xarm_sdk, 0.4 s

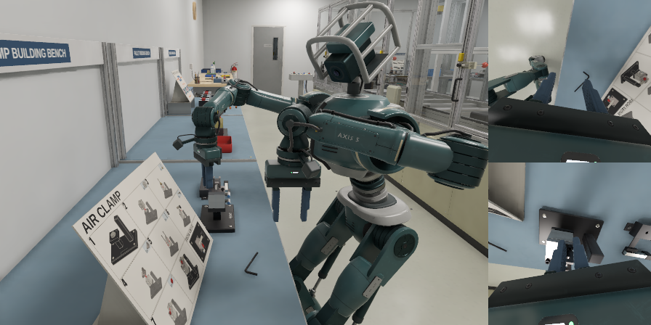R 502 -14 129, -2 0 -100, 20 -98 -1, 14. L 382 358 180, 1 0 -100, 98 -21 1, 50. Base. Camera 661 1001 517, -25 -92 -30, -97 26 0
right.set_servo_cartesian([501.5, -14.4, 128.9, -179.7, 0.8, 11.6])
right.set_gripper_position(107)
left.set_servo_cartesian([382.3, 358.5, 180.5, 179.4, -0.2, 77.6])
left.set_gripper_position(386)
base.move(0.0, 0.0, 0.0)

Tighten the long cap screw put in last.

right.set_servo_cartesian([501.7, -14.5, 129.0, -179.6, 0.9, 11.1])
right.set_gripper_position(11)
left.set_servo_cartesian([382.3, 358.1, 180.5, 179.5, -0.3, 77.6])
